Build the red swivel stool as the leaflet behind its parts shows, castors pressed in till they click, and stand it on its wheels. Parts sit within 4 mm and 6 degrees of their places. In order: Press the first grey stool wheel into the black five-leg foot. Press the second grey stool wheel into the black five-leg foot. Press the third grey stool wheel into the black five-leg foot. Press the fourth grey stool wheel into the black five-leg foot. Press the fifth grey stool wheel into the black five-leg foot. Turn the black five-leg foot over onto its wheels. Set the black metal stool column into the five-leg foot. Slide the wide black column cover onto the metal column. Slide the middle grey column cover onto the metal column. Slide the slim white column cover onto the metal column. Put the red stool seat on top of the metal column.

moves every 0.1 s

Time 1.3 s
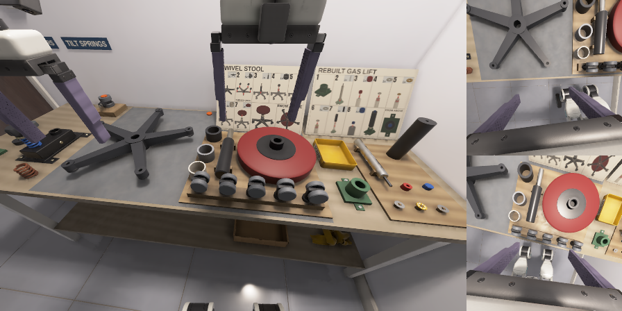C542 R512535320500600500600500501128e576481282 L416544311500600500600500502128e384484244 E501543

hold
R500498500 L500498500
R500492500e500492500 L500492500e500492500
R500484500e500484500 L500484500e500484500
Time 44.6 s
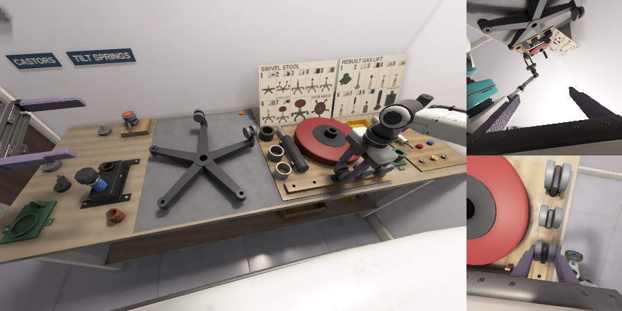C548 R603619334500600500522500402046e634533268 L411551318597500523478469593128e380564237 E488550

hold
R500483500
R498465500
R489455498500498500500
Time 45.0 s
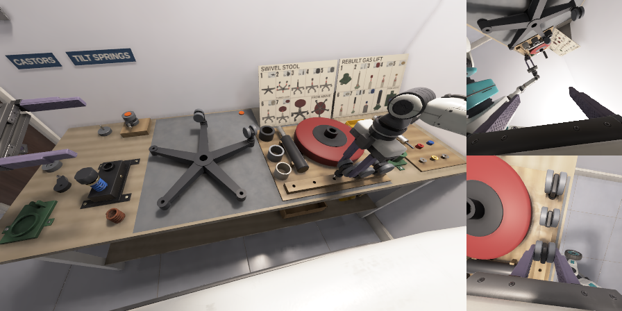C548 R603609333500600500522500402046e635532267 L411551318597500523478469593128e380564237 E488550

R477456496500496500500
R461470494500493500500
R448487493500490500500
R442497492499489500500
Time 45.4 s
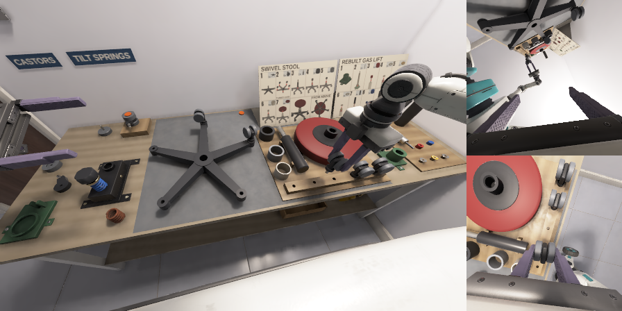C548 R587598331501600501532501405046e633532271 L411551318597500523478469593128e380564237 E488550

R441500491499489500500e485508531
R441501491500489500500e481505534
R441500491500489501500e476507536
R441500491500489501500e473511536
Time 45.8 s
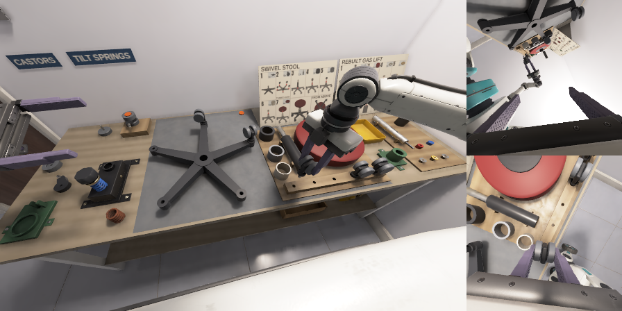C548 R562598326501600501547500412046e624535286 L411551318597500523478469593128e380564237 E488550

R441500491500489501500e468509537
R441500491500489501500
R441500491500490501500
R443500491500490500500
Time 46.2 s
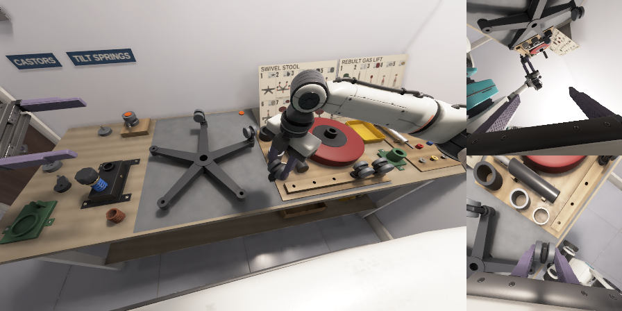C548 R533599321501600500562500422046e607540302 L411551318597500523478469593128e380564237 E488550

R446500492500490500500
R455500493500492501500
R467500495500494501500e473500513
R482499497500496501500e486497507
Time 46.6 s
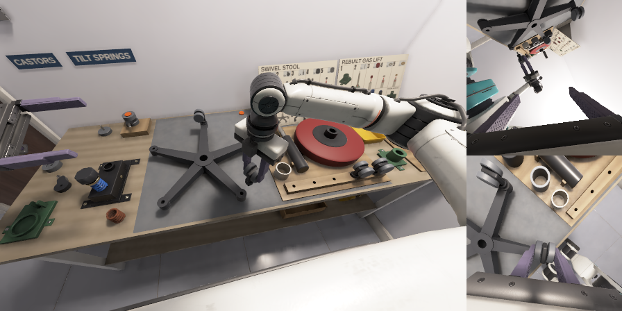C548 R515599318501600501571500430046e590541311 L411551318597500523478469593128e380564237 E488550

hold
hold
hold
R496505496
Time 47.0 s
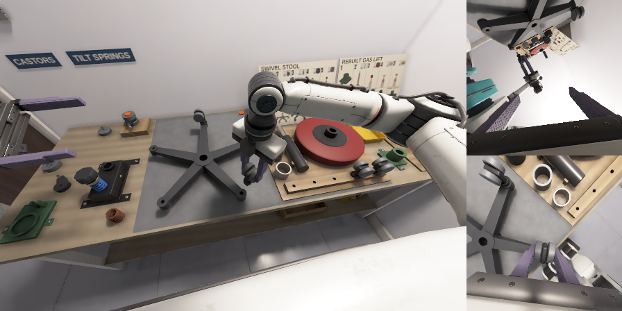C548 R515598318500600500571500430046e589540312 L411550318597500523478469593128e380563237 E488550

R491509492
R489510490
R490510491
R495513495
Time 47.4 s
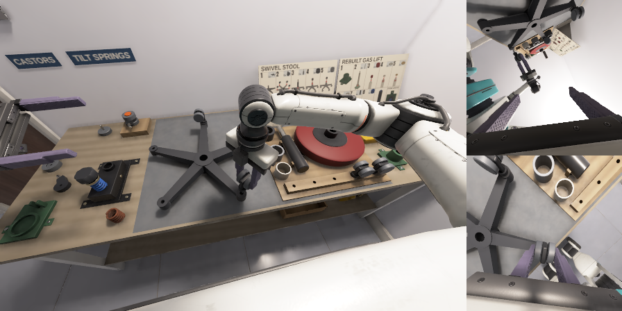C548 R511602314500600501571500430046e585543312 L411550318597500523478469593128e380563237 E488550

R498515498
R500515500
R500515500500500501500
R502513499502500503500
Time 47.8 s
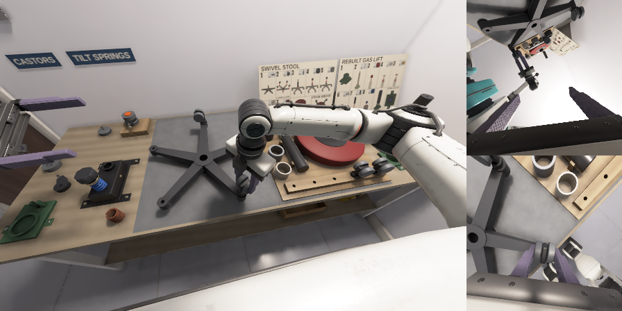C548 R510610314499600501571501430046e586546312 L411551318597500523478469593128e380563237 E488550

R504512496504500504500
R504513496505500505500
R503513496505500505500
R503513496506500505500
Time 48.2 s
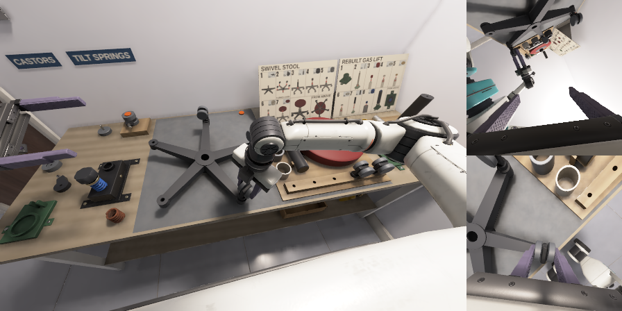C548 R512615312491599509571512430046e592550308 L411551318597500523478469593128e380563237 E488550

R503513496505500504500
R501513498503500503500
R499512500
R498512500
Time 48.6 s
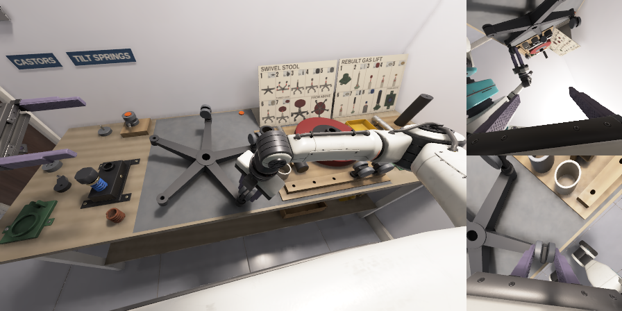C548 R512618312488598513570518431046e596552306 L411550318597500523478469592128e380564237 E488550

R498514500
R499515500
hold
hold
R500507500
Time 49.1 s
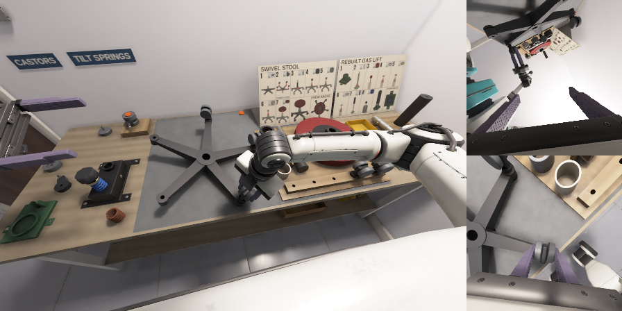C548 R512618312488598514570518431046e595552306 L411551318597500523478469592128e380564237 E488550

R501499500498500499500e499495502
R500491502495500496500
R498484504492501493500
R496481505492501492500
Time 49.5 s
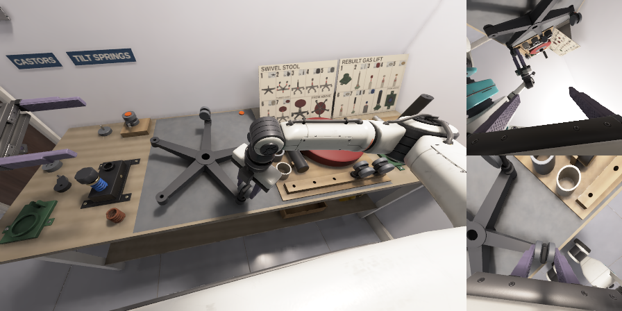C548 R512614312492599507571511431046e592549308 L411551318597500523478469593128e380564237 E488550

R498483506492500492500
R508490509495495495500
R521497514498490498500
R530499522500486499500
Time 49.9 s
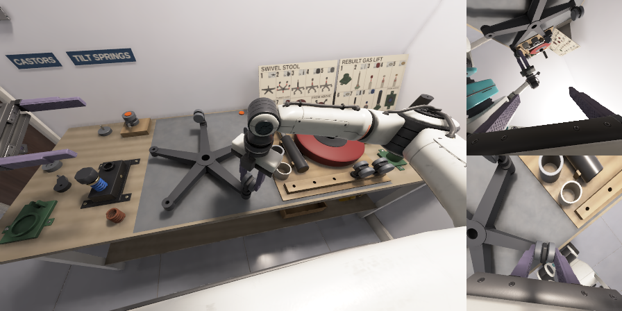C548 R516610317499600500581501441046e590546310 L411551318597500523478469593128e380564237 E488550

R533499530500482499500
R529499539501480499500
R522500544501479499500
R515500548501479499500
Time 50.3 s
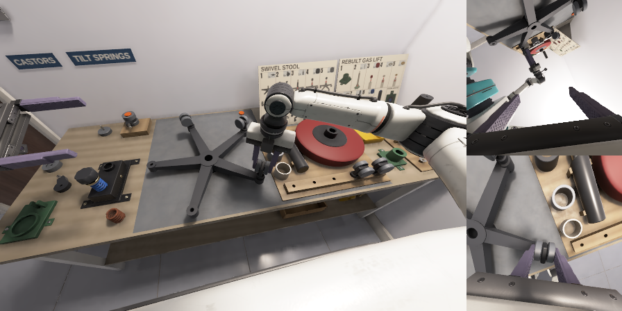C548 R526610332500600499594500467046e597543307 L411551318597500523478469592128e380564237 E488550

R509500549502478500500e490492507
R502500549502477500500
R496500550501476500500
R490500549501476500500
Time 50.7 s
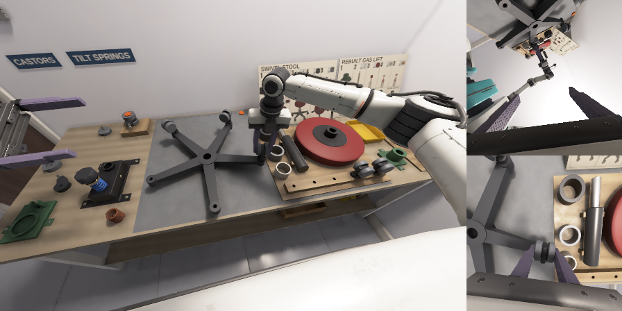C548 R527609356500600499600500507046e590541311 L411551318597500523478469593128e380564237 E488550

R486500547502476500500
R482500544502477500500
R479500540501478500500
R480500532501482500500
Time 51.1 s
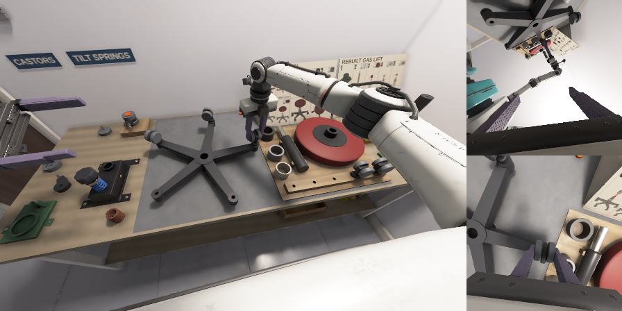C548 R520609374500600499592500540046e570539316 L411551318597500523478469593128e380563237 E488550

R483500523501485500524
R488500512501491500500
R493500504
R496500500
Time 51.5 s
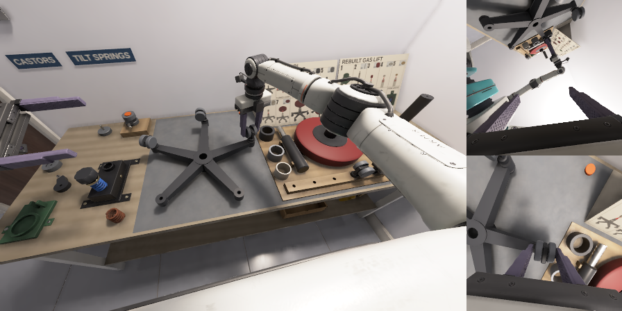C548 R517609379500600500587500549068e558538317 L411551318597500523478469593128e380563237 E488550

hold
hold
hold
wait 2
R500483500
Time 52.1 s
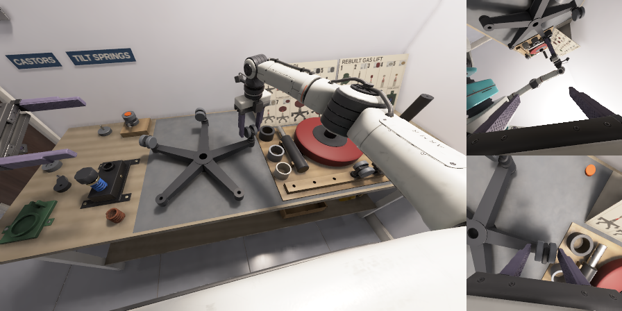C548 R517609379500600500587500549070e558538317 L411551318597500523478469593128e380563237 E488550

R502466499500501500500
R511460495500505500500e520481501
R523466490500511500500e536482499
R538482485500519501500e552492495
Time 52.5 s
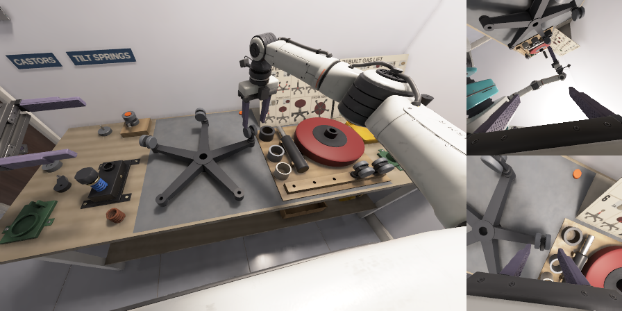C548 R522594377500600501591499542070e567531317 L411551318597500523478469593128e380564237 E488550

R549498480499525501500e560504488
R554505477499528500500
R555506477499528500500
R555507477499527500500
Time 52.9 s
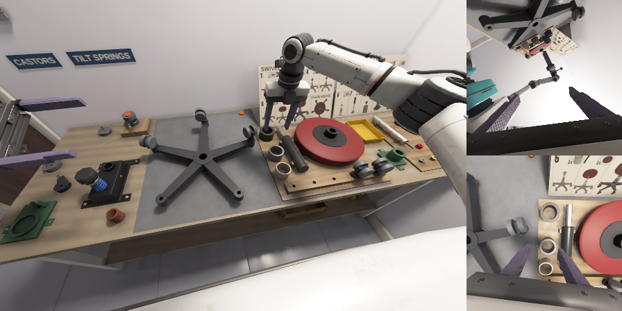C548 R544595369500600501600500503070e593533311 L411551318597500523478469592128e380564237 E488550

R555506478499528500500
R555506477499528500500
R554505477499527500500
R554505478499527500500e537496466
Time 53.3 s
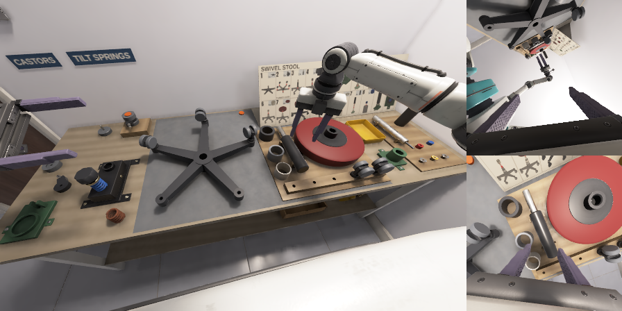C548 R566597360500600501594500467070e613535298 L411551318597500523478469593128e380564237 E488550

R554506478499528500500
R554505477499528500500
R554506477500527500500
R554505478500527500500
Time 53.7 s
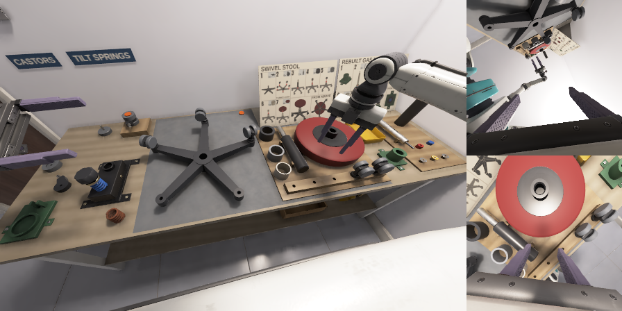C548 R590599351500600500572500431070e627533282 L411551318597500523478469593128e380564237 E488550

R554505478499527500500
R553505479500527500500
R550505479500525500500
R541504483500520500500
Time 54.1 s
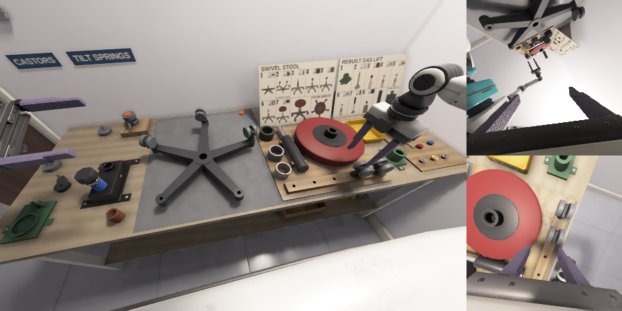C548 R616602341500600501534501406070e634531268 L411551318597500523478469593128e380564237 E488550

R530503488500515500500
R516502494499508499500
hold
R500500500500500500500
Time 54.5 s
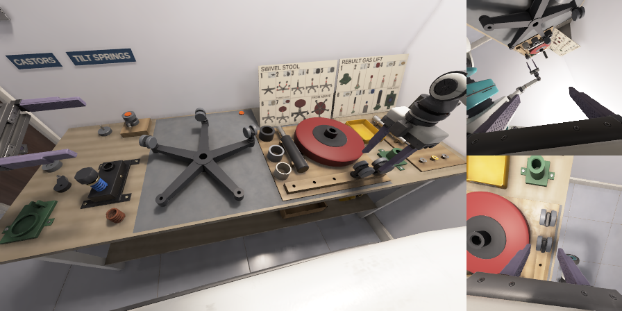C548 R624603338500600500521500402070e636530264 L411551318597500523478469593128e380564237 E488550

hold
hold
R499512500
R499523500
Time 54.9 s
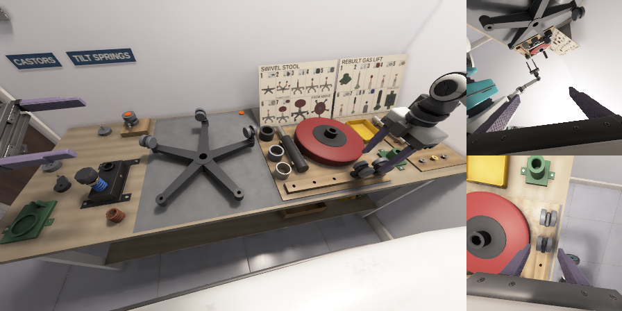C548 R624603338500600501521501402070e636530264 L411551318597500523478469593128e380564237 E488550

R500527500
R501526501
R500524500
R500519500500499500460
